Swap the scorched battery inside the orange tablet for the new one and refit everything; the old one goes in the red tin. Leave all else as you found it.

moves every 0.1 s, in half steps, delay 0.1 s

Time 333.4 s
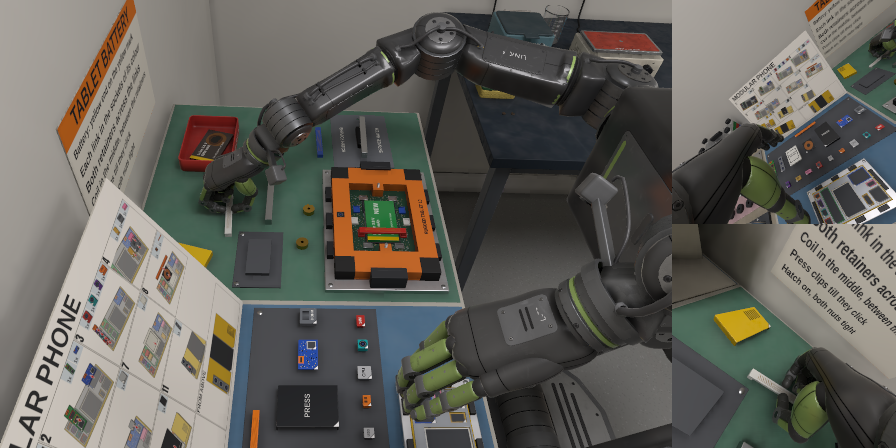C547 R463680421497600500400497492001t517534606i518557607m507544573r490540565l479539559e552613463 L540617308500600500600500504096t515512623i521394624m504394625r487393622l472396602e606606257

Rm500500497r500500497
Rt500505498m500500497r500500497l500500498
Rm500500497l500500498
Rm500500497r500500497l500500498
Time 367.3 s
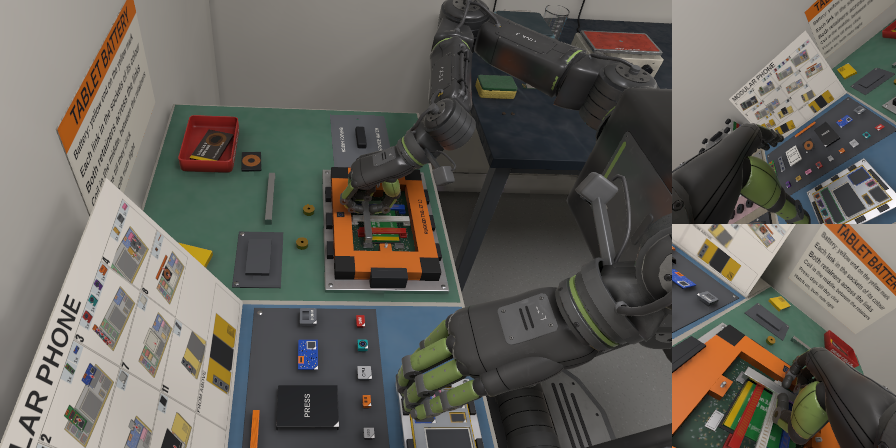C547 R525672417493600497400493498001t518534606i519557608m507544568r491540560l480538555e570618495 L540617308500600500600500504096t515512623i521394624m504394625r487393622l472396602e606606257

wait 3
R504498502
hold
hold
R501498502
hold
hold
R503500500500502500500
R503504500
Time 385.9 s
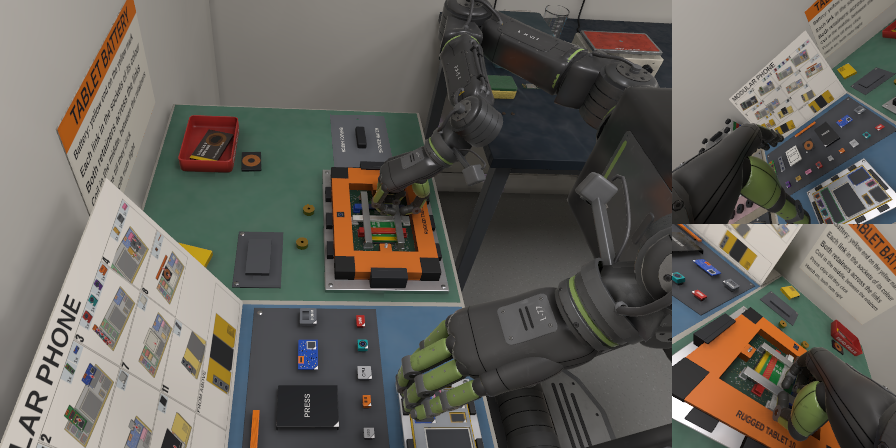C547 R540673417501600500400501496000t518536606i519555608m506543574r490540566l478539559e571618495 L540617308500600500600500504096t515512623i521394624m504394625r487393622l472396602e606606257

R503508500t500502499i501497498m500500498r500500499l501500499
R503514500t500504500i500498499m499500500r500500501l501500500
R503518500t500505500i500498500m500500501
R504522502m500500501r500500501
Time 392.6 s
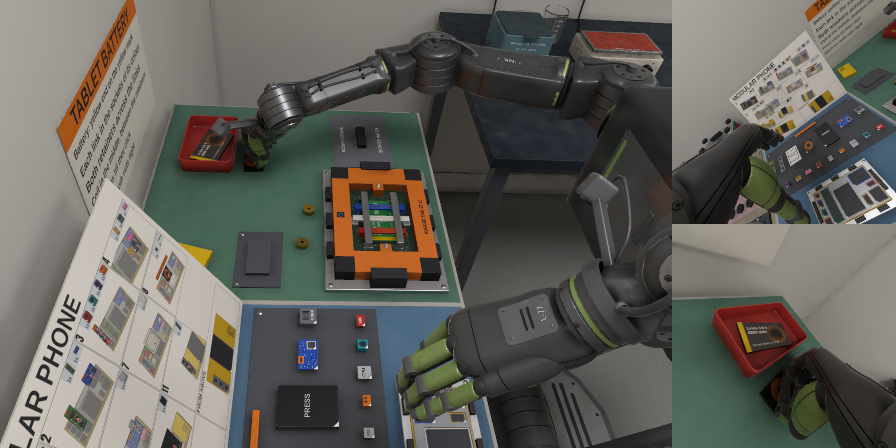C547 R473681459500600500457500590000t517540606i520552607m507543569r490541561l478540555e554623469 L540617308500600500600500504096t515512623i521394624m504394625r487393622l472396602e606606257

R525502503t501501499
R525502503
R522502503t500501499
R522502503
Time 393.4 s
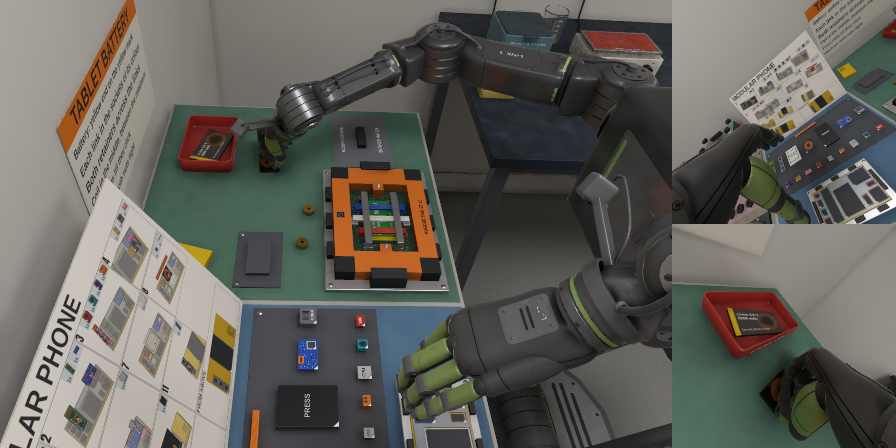C547 R480681459500600500457500590000t517540605i520551607m507543569r490541561l478540555e557623476 L540617308500600500600500504096t515512623i521394624m504394625r487393622l472396602e606606257

hold
hold
R501484502t500499500i500502500
R502470503500498500500t499491502i499512502m500500502r500500502l500500501
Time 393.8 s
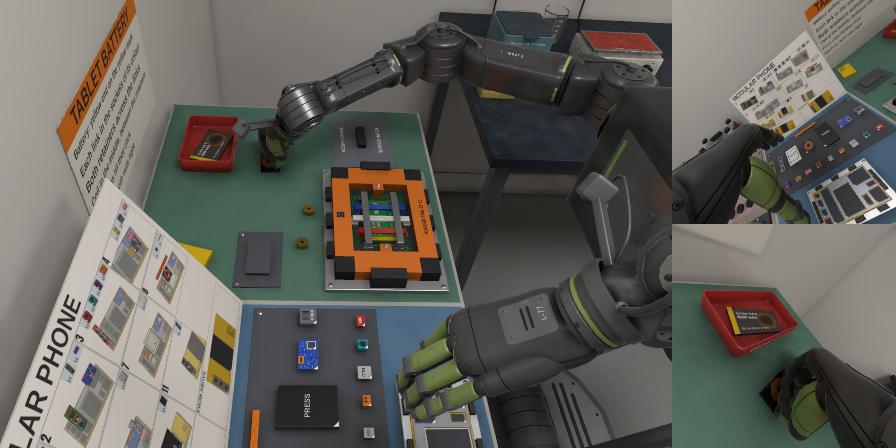C547 R480680459500600500457500590000t517540606i520552607m507543569r490541561l478540555e557623476 L540617308500600500600500504096t515512623i521394624m504394625r487393622l472396602e606606257

R501468502500486500500t497482502i498522501m500500505r500499505l501498503
R501476502500474500500t498479501i496523500m500500505l501499504
R500484500501460502500t499485501
R500494500500450503500t501493499i498506499
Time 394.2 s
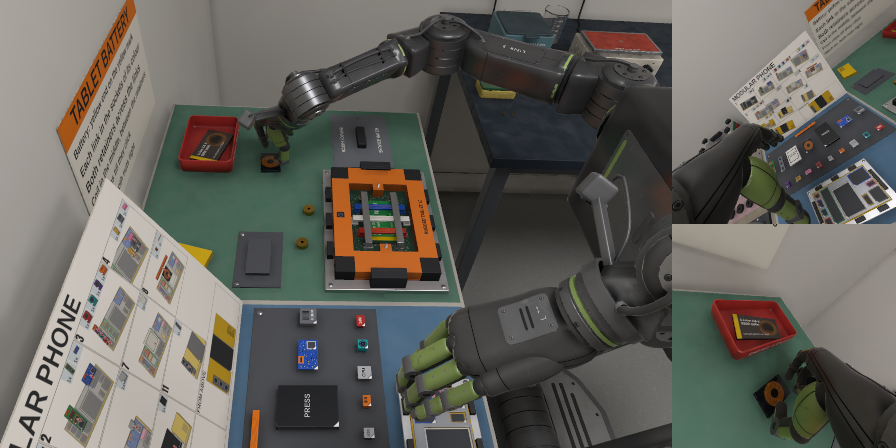C547 R480675459500600501441499580026t515519607i517576608m507543574r490540565l479539559e560621481 L540617308500600500600500504096t515512623i521394624m504394625r487393622l472396602e606606257

R500498503498448501500
R500498503500446500500i500499500e525494539
R500498500500446500500
R500498500498448501500
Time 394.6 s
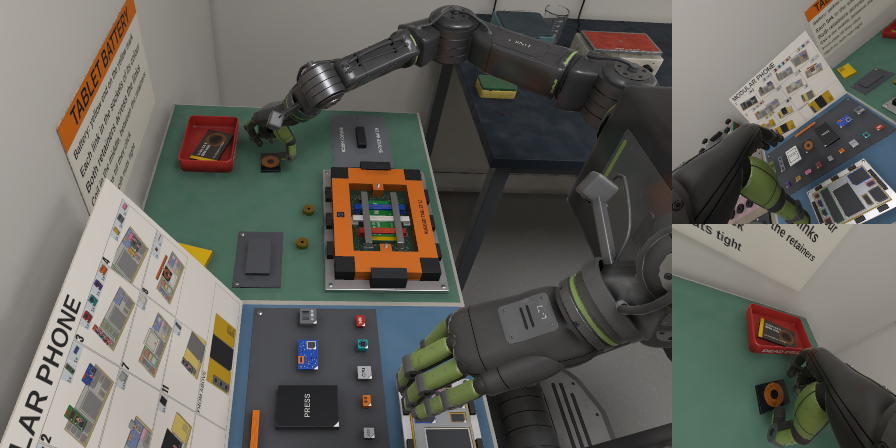C547 R480675459499600501413499550028t516517607i516577608m507543574r490540566l479539559e566620489 L540617308500600500600500504096t515512623i521394624m504394625r487393622l472396602e606606257

R500498500498446501500
R500498500500446500500
R498498501501446502500
R498500501500448503500
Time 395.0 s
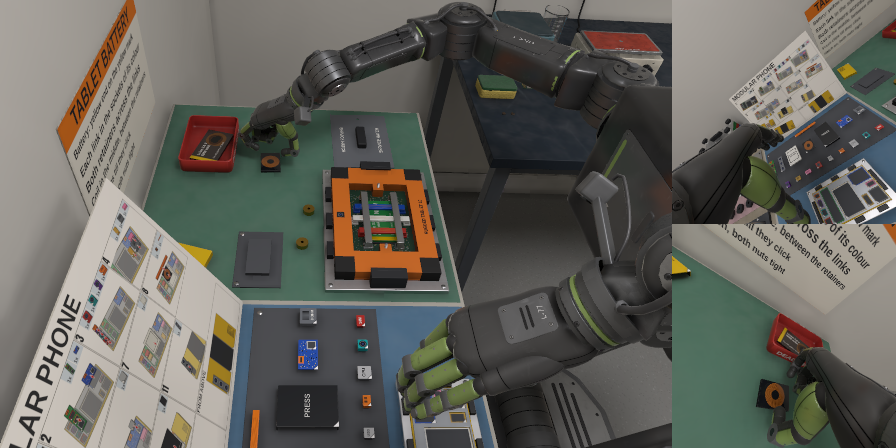C547 R479675459499600500401499511028t516517607i516576608m507543574r490540566l479539559e571621495 L540617308500600500600500504096t515512623i521394624m504394625r487393622l472396602e606606257

R500504500500460500500
R501508502500474500500
R500506500
R501502502500496500500
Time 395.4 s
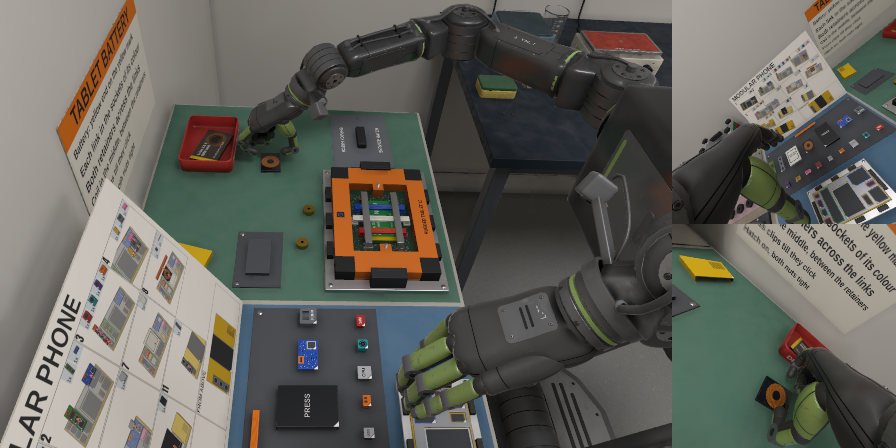C547 R479676459499600500401499490028t516517607i516576608m507543574r490540566l479539559e572623496 L540617308500600500600500504096t515512623i521394624m504394625r487393622l472396602e606606257

Re500490500
hold
hold
hold
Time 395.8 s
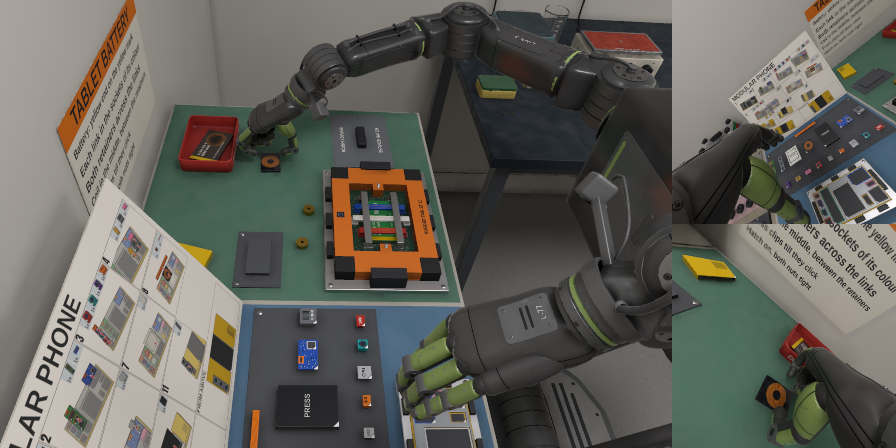C547 R479676459499600500401499489028t516517607i516576608m507543574r490540566l479539559e572622496 L540617308500600500600500504096t515512623i521394624m504394625r487393622l472396602e606606257

hold
R503506500500502500500
R506514501
R506518501500502500500
R503516500
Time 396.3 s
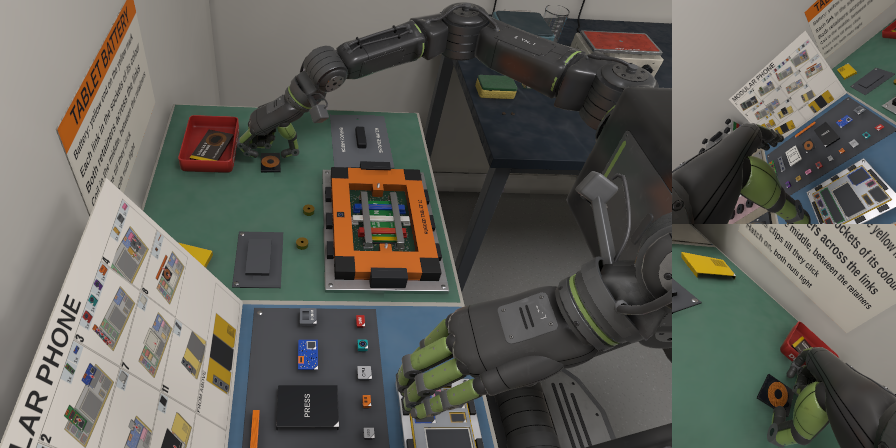C547 R479679459499600500401499490028t516517607i516576608m507543574r490540566l479539559e572623496 L540617308500600500600500504096t515512623i521394624m504394625r487393622l472396602e606606257

R502510499
R500504500
R501502502
hold
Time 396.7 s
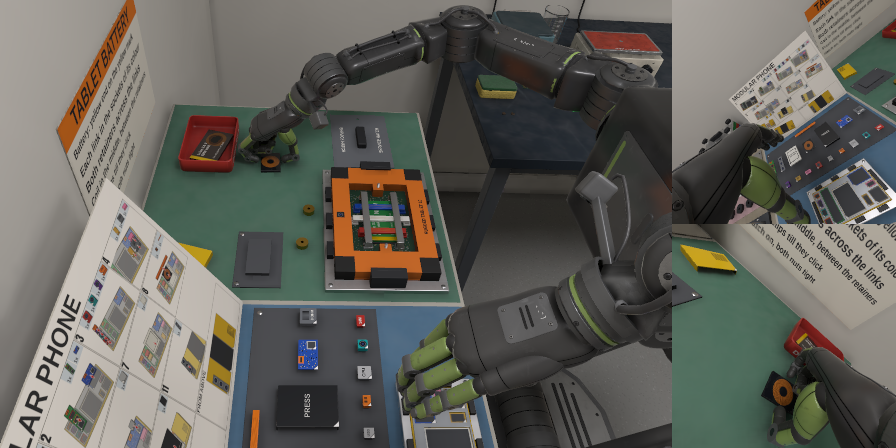C547 R479681459499600500400499491028t516517607i516576608m507543574r490540566l479539559e572624496 L540617308500600500600500504096t515512623i521394624m504394625r487393622l472396602e606606257

hold
hold
R503496500t501505500i501495500
hold
Ri500495500
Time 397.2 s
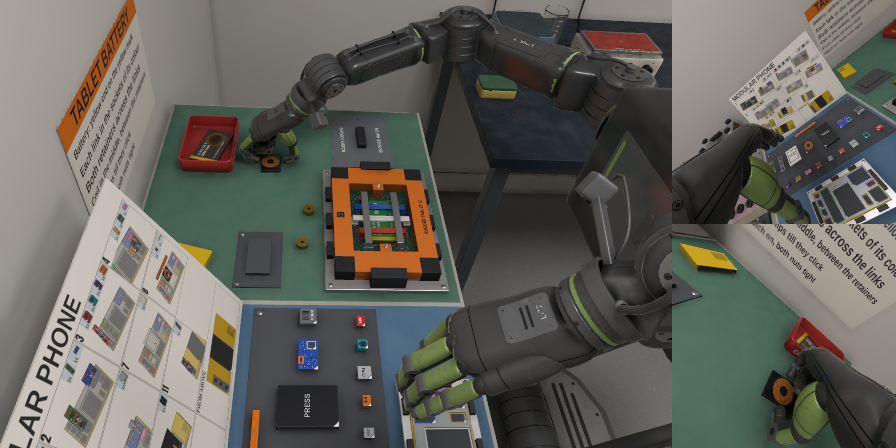C547 R479681459499600500400499491023t517520607i517573608m507543574r490540566l479539559e572624496 L540617308500600500600500504096t515512623i521394624m504394625r487393622l472396602e606606257

Rt500502500i500495500
Rt499498500i500499500
Rt499501499i500497499m500500499r500500499l500500499
Rt500504499i501496498m500500497r500500497l500500497
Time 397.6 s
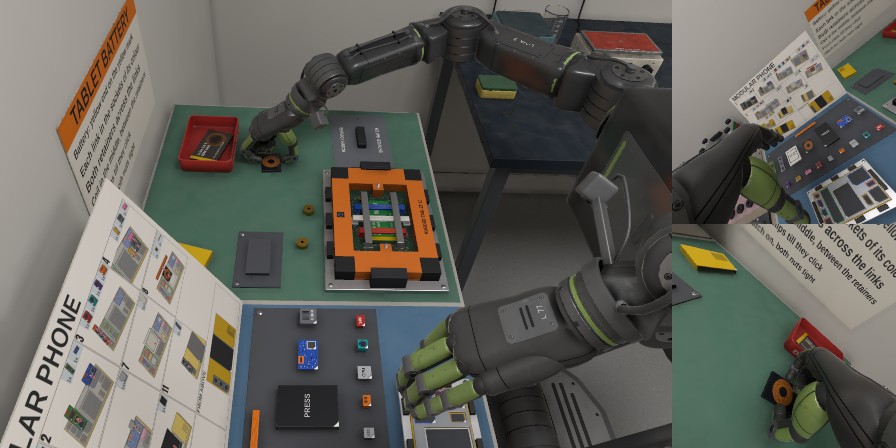C547 R479681459499600500400499491022t516520607i517570608m507543574r490540565l479539559e572624496 L540617308500600500600500504096t515512623i521394624m504394625r487393622l472396602e606606257

Ri501495498
Rt501507498i501492497m500500497r500500497
Rm500500497r500500497l501501498
Rm500500497l501501498
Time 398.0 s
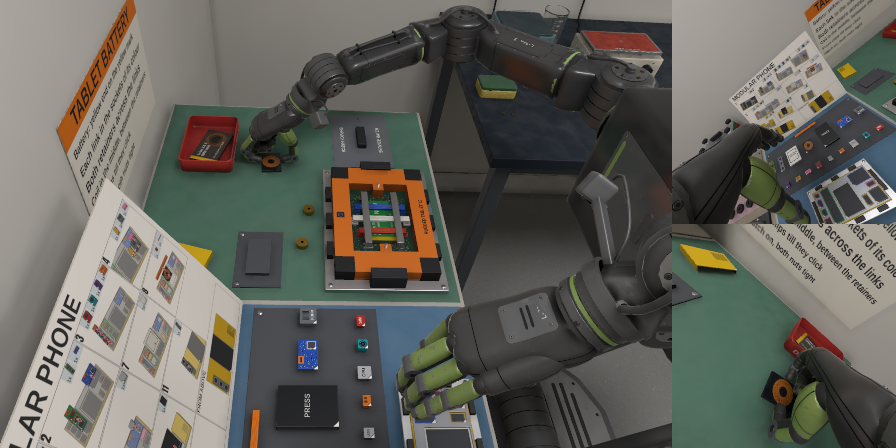C547 R479681459499600500400499491021t517521607i517571608m507543570r491540562l479539556e572624496 L540617308500600500600500504096t515512623i521394624m504394625r487393622l472396602e606606257

Ri501492498m500500497r500500497l501501498
Rm500500497l500500498
Rm500500497r499500497l500500498
hold
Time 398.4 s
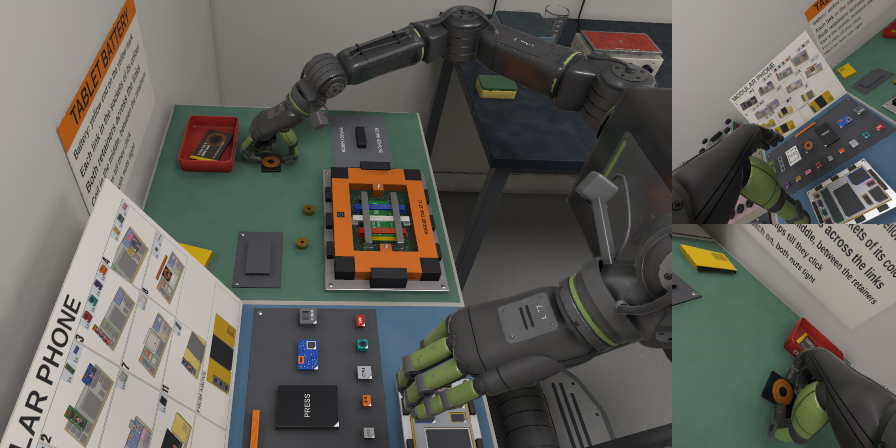C547 R479681459499600500400499491021t517521607i517571608m507543566r490540559l479540553e572624496 L540617308500600500600500504096t515512623i521394624m504394625r487393622l472396602e606606257

Rm500501497r500501498l500501498
hold
R502488499
R502466499t499506498m500501499r499501499l500501499
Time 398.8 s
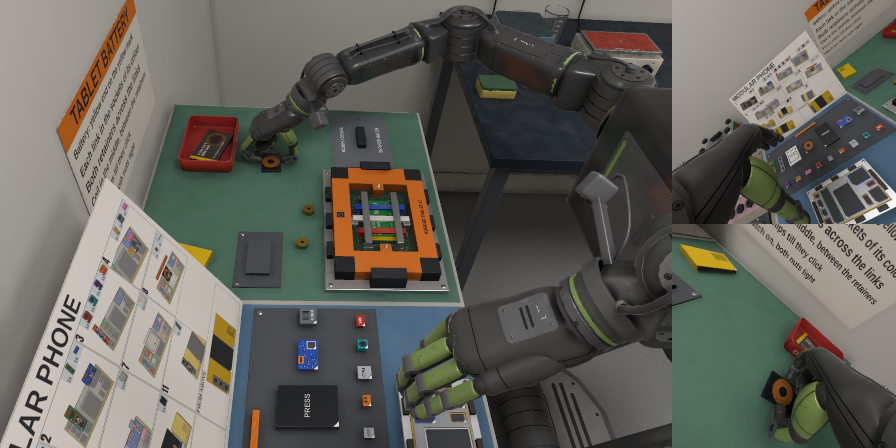C547 R479680459499600500400499491022t517521607i517571608m507544563r491541557l479541552e572623496 L540617308500600500600500504096t515512623i521394624m504394625r487393622l472396602e606606257

R503438500
R506414498
R525418480r500502499
R554446458498502501500
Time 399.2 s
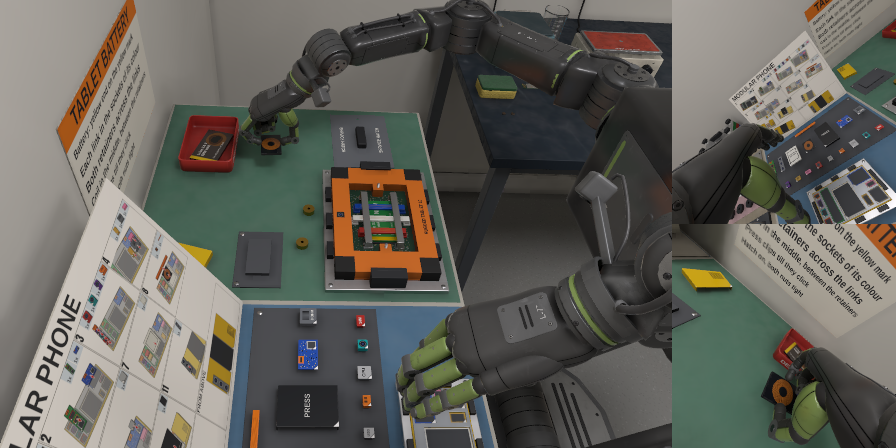C547 R481665457499600500400499491022t516521607i517571608m507545562r490542556l478542551e573618498 L540617308500600500600500504096t515512623i521394624m504394625r487393622l472396602e606606257

R577474443
R585488437499502498500e522486518
R587496435498504497500
R585500434
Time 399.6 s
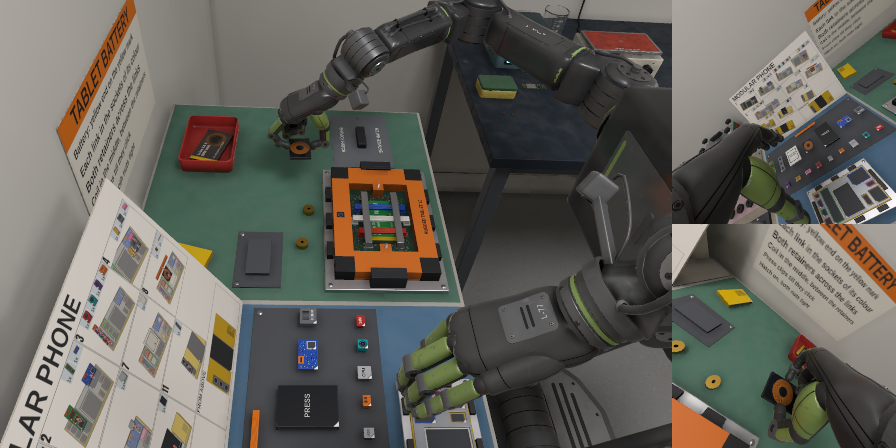C547 R499661444498600499400498493022t516521607i517571608m507545562r490543555l478542551e578615502 L541617308500600500600500504096t515512623i521394624m504394625r487393622l472396602e606606257

R587502433497502500500
R587500433497502500500
R588498434499502498500
R588498434499502498500e480488480
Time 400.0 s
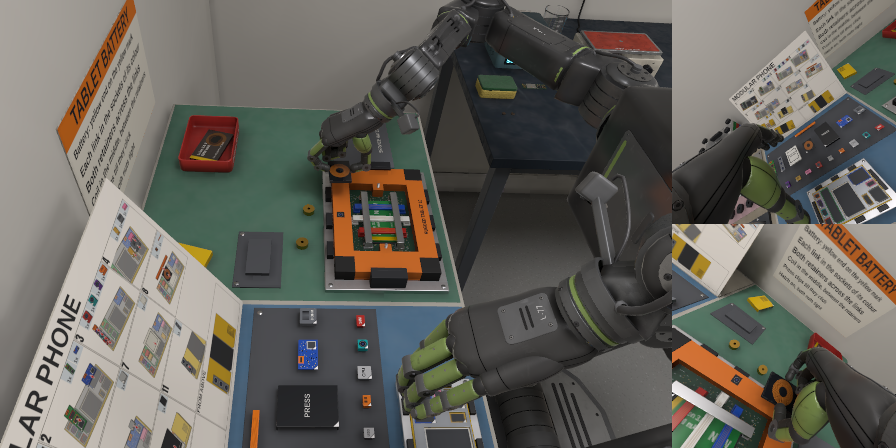C547 R518662429498600498400498495022t516521607i517571608m507545562r490543555l478542551e578616501 L540617308500600500600500504096t515512623i521394624m504394625r487393622l472396602e606606257

R579508439497502500500
R568524447499502498500
R549538465499502498500
R523542484
